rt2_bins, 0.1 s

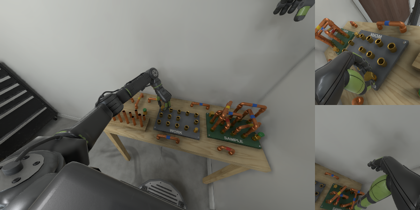R 551 -181 522, 0 0 -100, 100 -4 0, 96, tips 15 -12 123, 21 106 124, 4 106 125, -13 107 122, -28 104 102. L 550 142 34, 0 1 -100, 36 93 1, 18, tips 16 -30 124, 24 -63 125, 6 -64 125, -10 -42 56, -22 -42 51. Base. Camera 99 26 559, 64 22 -74, 32 -95 0

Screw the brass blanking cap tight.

0 128 128 128 128 128 128 0 128 128 128 128 128 128 128 128 128 128 128 128 128 128 128 128 127 128 128 128 128 242 130 138 130 129 123 129 127 122 130 128 129 129 128 128 128 128 128 128
